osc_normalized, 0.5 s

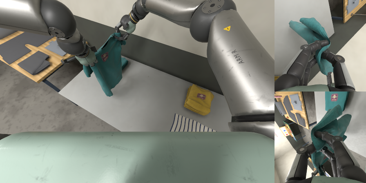R 754 125 1261, 14 66 -74, -32 -67 -67, 0, tips 0 3 140, 23 -6 142, 0 16 150, -23 -8 140. L 541 253 1263, 56 21 -81, 71 38 59, 0, tips 0 2 143, 23 12 141, 0 -13 150, -23 9 142. Base. Head 0 60. Camera 123 2 1646, 49 0 -87, 0 -100 0

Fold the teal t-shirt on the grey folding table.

[-0.100, 0.074, -0.160, 0.012, 0.017, 0.002, 1.00, 0.000, 0.000, 0.000, 0.000, 0.000, 0.000, 0.000, 0.000, 0.000, 0.000, 0.000, 0.000, -0.090, 0.069, -0.169, -0.014, 0.003, 0.001, 0.99, 0.000, 0.000, 0.000, 0.000, 0.000, 0.000, 0.000, 0.000, 0.000, 0.000, 0.000, 0.000, 0.000, 0.000, 0.000, 0.000, 0.000]
